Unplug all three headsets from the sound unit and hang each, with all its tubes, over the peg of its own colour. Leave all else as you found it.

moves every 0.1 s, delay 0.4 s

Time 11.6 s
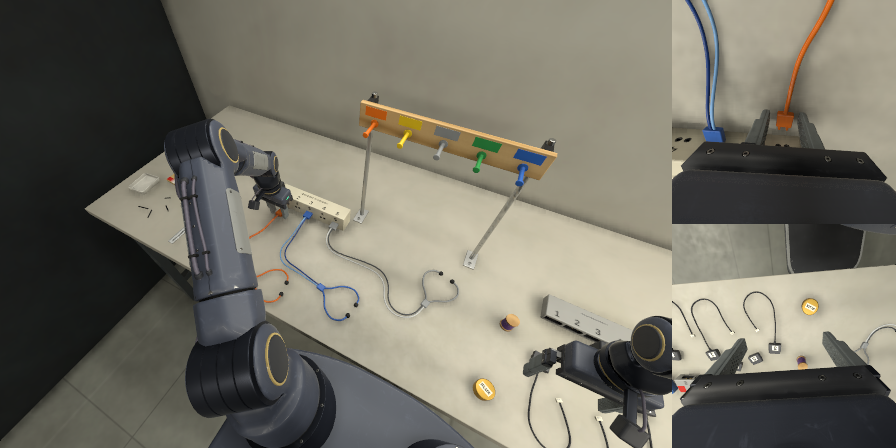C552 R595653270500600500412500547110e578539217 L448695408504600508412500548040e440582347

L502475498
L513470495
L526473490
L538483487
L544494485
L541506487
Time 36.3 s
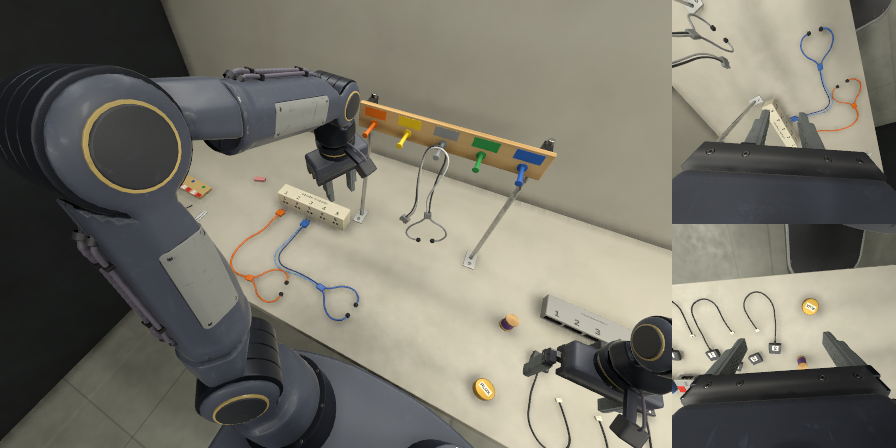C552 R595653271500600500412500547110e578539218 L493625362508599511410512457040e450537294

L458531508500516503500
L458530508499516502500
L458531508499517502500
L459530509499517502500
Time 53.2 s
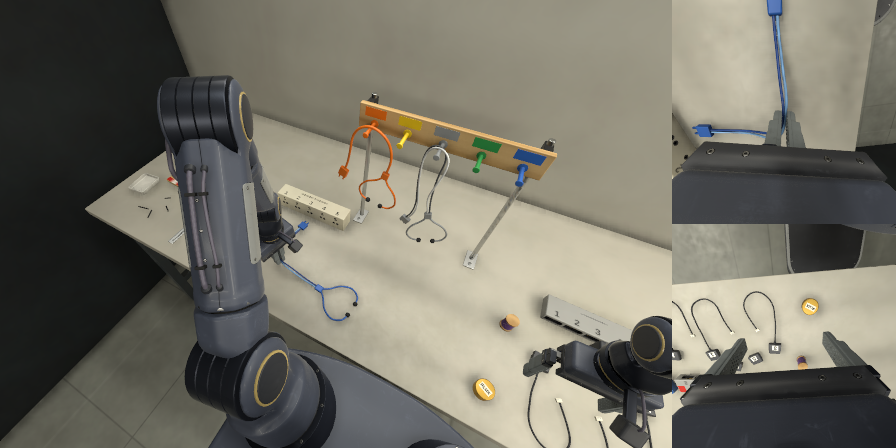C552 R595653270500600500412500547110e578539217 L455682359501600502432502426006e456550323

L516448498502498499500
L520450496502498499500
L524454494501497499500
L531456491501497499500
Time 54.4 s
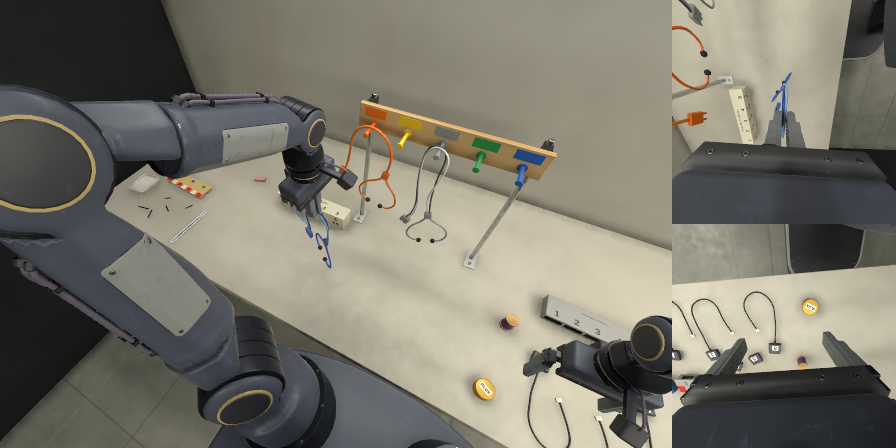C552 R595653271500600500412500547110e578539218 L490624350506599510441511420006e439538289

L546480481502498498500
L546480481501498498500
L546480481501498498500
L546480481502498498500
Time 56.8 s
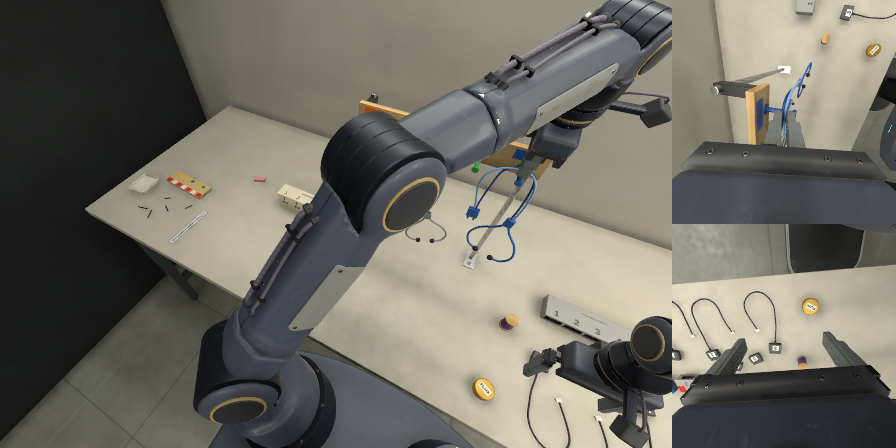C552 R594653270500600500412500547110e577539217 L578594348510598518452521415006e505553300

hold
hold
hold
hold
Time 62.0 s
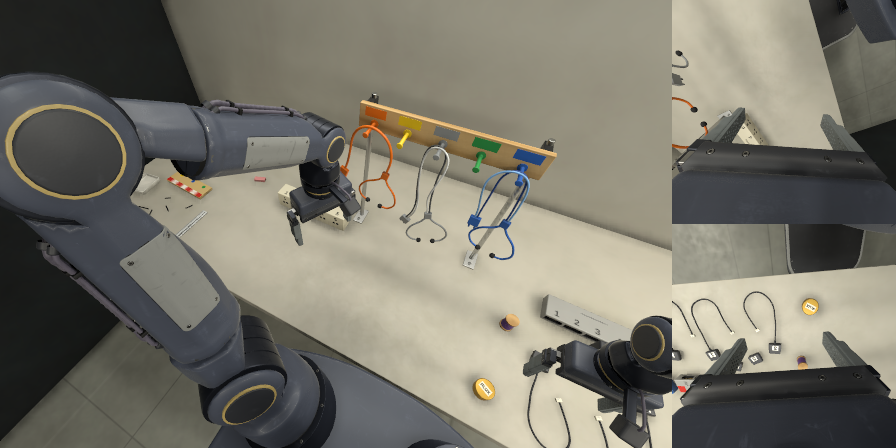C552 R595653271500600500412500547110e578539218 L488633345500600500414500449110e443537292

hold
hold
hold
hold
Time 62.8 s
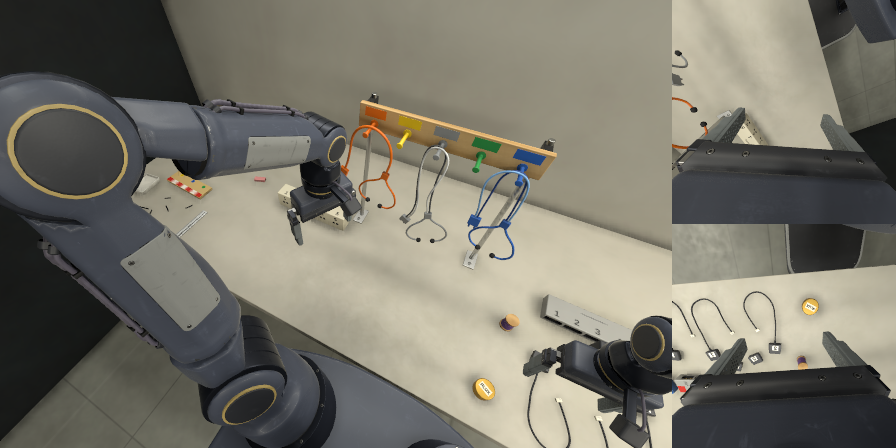C552 R595653271500600500412500547110e578539218 L488633345500600500414500448110e443537292

done
